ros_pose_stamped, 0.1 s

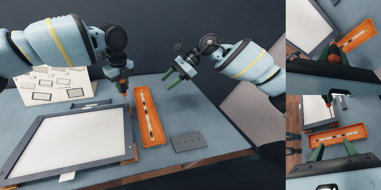R 521 -190 214, 1 65 -76, 100 0 1, 62. L 528 16 204, 0 0 -100, 58 -81 0, 29. Base. Head -10 45. Camera 181 -15 493, 70 -13 -70, -18 -98 0
right_pose: {position: {x: 0.5212, y: -0.1899, z: 0.2137}, orientation: {x: -0.663, y: -0.665, z: -0.245, w: 0.241}}
right_gripper: {position: 0.0616}
left_pose: {position: {x: 0.5282, y: 0.0164, z: 0.2038}, orientation: {x: -0.952, y: -0.305, z: 0.002, w: 0.000}}
left_gripper: {position: 0.0291}
base: {forward: 0.0000, left: 0.0000, turn_left: 0.000}
head: {pan: -0.178, tilt: 0.780}

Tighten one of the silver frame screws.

right_pose: {position: {x: 0.5213, y: -0.1898, z: 0.2138}, orientation: {x: -0.662, y: -0.665, z: -0.245, w: 0.242}}
left_pose: {position: {x: 0.5292, y: 0.0163, z: 0.2038}, orientation: {x: -0.843, y: -0.538, z: 0.002, w: 0.000}}
left_gripper: {position: 0.0003}
base: {forward: -0.0001, left: 0.0001, turn_left: 0.000}
